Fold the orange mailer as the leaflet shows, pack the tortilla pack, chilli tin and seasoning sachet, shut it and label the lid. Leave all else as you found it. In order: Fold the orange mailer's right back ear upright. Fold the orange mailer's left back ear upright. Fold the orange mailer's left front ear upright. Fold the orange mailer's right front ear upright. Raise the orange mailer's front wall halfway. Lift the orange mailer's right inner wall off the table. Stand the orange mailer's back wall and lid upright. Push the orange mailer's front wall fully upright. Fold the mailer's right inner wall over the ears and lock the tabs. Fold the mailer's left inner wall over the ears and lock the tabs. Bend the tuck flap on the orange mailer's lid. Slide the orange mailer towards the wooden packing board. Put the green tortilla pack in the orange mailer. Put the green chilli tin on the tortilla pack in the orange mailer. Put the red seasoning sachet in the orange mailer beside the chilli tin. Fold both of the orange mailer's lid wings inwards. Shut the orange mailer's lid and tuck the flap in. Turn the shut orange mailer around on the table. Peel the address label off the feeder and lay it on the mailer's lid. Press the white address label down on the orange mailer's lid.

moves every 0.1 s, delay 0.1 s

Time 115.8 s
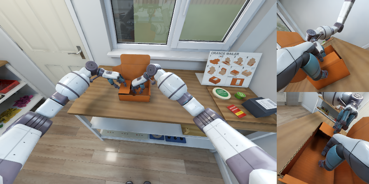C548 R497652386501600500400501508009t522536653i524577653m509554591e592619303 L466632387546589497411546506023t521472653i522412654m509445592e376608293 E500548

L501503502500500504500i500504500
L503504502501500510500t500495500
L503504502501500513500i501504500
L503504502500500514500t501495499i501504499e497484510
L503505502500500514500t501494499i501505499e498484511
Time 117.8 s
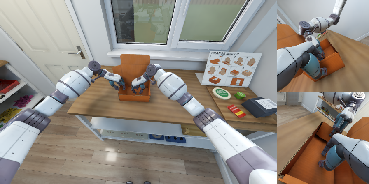C548 R497652386501600500400501508009t522536653i524577653m509554591e592619303 L464639387532595498406532507011t522462652i523418654m509445588e375605295 E500548

L498506503499500502500t500497500i501505499
L499507503500499503500t500496500i501507499m500500499
L498507503500499504500t500496499i501508498
L497507503500500504500t500495499i501508499
L497506504499500503500t500495498i501509498m500501500
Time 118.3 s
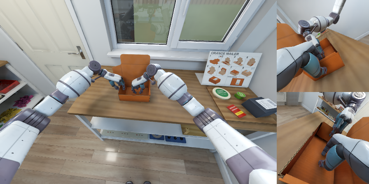C548 R497652386501600500400501508009t522536653i524578653m509554591e592619304 L464640388527596499404527507006t522459652i523420654m509445587e374604296 E500548

Lt500495499i501510498m500501500
Lt500494498i501511497m500500499
L497506503t500493498i502512497m500500499
Lt500493498i502513497
Lt500492498
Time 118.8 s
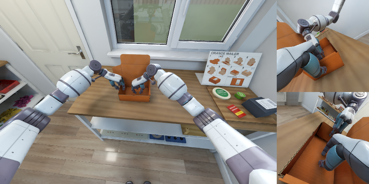C548 R497652386501600500400501508009t522536653i524578653m509554591e592619303 L464640387526597498404526507004t522457651i523421654m509445585e374604296 E500548

Li502514496m500500499
Lt500491498i502515496
Lt501490497i503516495m500500499
Lt501489497i503517495m500500499
Li503518494
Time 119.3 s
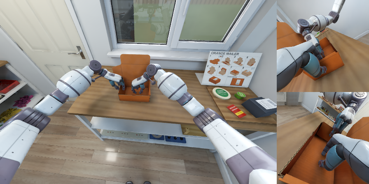C548 R497652386501600500400501508009t522536653i524578653m509554591e592619303 L464640388526597498404526507003t522456651i524421654m509445584e374604296 E500548

Lt501488496m500500499
Li503519494m500500499
Lt501487495i503520493m500500498
hold
L498507503t501485495i503522493
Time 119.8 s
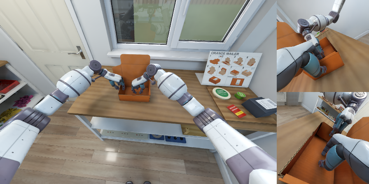C548 R497652386501600500400501508009t522536653i524578653m509554591e592619303 L464640388526597498404526507002t523456651i524422654m509445582e374604296 E500548

L499510502e499500500
L500514502t501484495i503523492m500500499
L500518502500500501500t502483494i504523491
L501521502499500502500t502482493m500500499
L502524502499500503500
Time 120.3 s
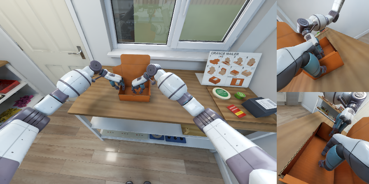C548 R497652387501600501400501508010t521536653i524578653m509554591e592619304 L464641388524597499403524507000t523455650i525424653m509444580e374603297 E500548

L503525502499500505500t502481493i504524491m500500499
L505525502499500509500
L506525502498500510500t502480493i503523491
hold
hold
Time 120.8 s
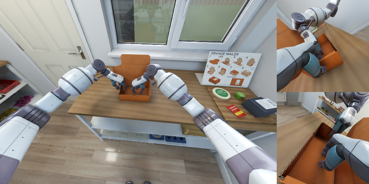C547 R497652387500600501400500508011t520535653i523579653m509554591e592620304 L465642389512599501401512507000t523455650i525431652m509443577e375601300 E500548

hold
hold
hold
hold
hold
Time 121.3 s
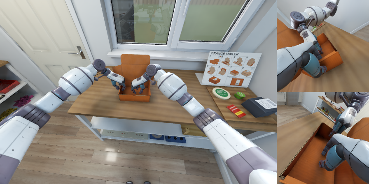C548 R497652386500600501400500508011t520535653i523579653m509554591e592619304 L465642389512599501401512507000t523455650i525432651m509443577e375601300 E500548

hold
L500522502497500493500t501481493i502513494m500501502
L498522502497500488500t501486496i502508497
L499524502497500492500t500489497i501505498
L501527502497500500500t500491498i500503499
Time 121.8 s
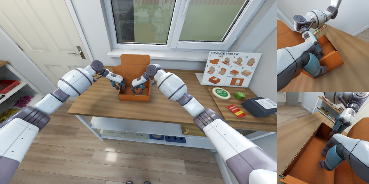C548 R497652386500600501400500508010t520536653i523579654m509554591e592620304 L464642389520598501402520507000t523457651i525432651m509441578e375603298 E500548

L505528502497500509500t500493498i500501499
L506529502497500514500t500493498i500499500
L505527502497500510500t500493499
Lt500493499i499498501
Lm500500505
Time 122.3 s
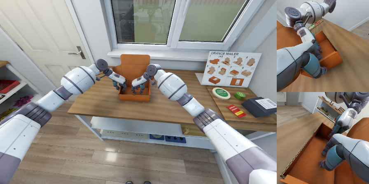C548 R497652386500600501400500508011t520536653i523579654m509554591e592620304 L465644389505600502400504507002t522460652i525431651m509444573e376600301 E500548

Lt500493498
Li500499500
hold
hold
hold
Li500499501
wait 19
L499516501497500498500t500494499e500502498
L498510501497500497500i500499500
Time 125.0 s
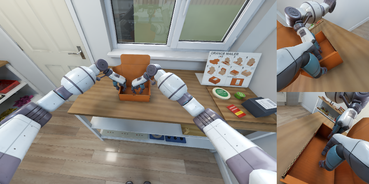C548 R497652386500600501400500508011t520535653i523579654m509554591e592619304 L465644388505600502400505507004t522461652i525429653m509444573e376600301 E500548

L498504502497500496500t500495499i499498500
L498500502497500496500t500493499i500501500
L499500502t500494499i500501500
L500501502499499498500
Lt500495499i500501500
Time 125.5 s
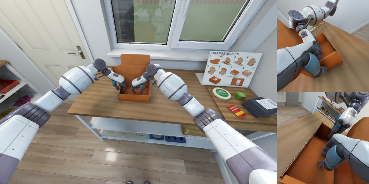C548 R497652386500600500400500508011t522535653i524579654m509554591e592619303 L465642387510600500401510507002t522458652i525429653m509444578e375599299 E500548

L501503502499500499500
hold
hold
hold
R500502502500500500500 L500502502
hold
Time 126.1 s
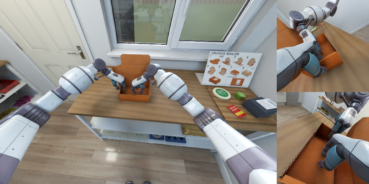C548 R497652386500600500400500508011t522535653i523579654m509554591e592619303 L465642388510599499401510507001t522458652i525429653m509444578e375600299 E500548

Rt500499500m500500501 L500501502500500500500i500501500
hold
hold
R502510496t500499500i500502501m499500501 L501504497i500503499
R502516496499500500500 L501505496
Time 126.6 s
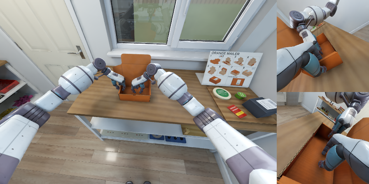C548 R497652386500600501400500508014t521534653i523582654m509554592e592619302 L465641387510599500401510507000t522456652i524428653m509444578e375599299 E500548

R502517496 L501505496
hold
Ri500503500 Lt502497500i500502500
Ri500503501
R501513497499500499500t501498501 L501504501499499500500t503494499i501504499m500500501
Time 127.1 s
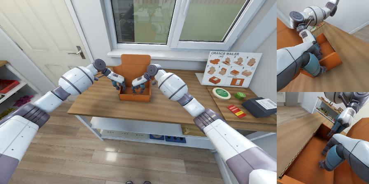C548 R497652386499600501400499508014t520534653i523583654m508554592e593620302 L465642387510599500401510507000t521457653i524429654m509444578e375600299 E500548

R501495498499505500500 L502506502500495500500t503487496i502511496m500501502
R502473498500510500500 L502508502500492500500t504480493i503517493
R501452500501514501500 L501509501500494500500m500500501
R501445500501515502500t500501500i500499500 L501509500499497500500t503479492
R501453500501515502500i500499499
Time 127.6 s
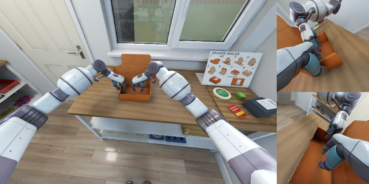C548 R498639385498600501403498523017t521532654i523585656m508554592e596617302 L465642387510599501401510499000t522456652i525432652m509444578e373600297 E500548

R503458501501516502500
R504463500501518502500 Lt503479493m500501501
R505465499501519502500
R505468499501519502500
R505469499502519502500
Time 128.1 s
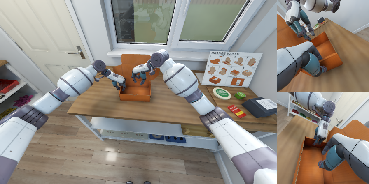C548 R499618384495600504414494551016t521533654i523584655m508554592e600615303 L465642387510599501401510499000t521456652i525432652m509443578e373600297 E500548

R506470499502519502500
R505470499502519502500
R505470500501519502500
R505470502501519502500
R505470505501519502500
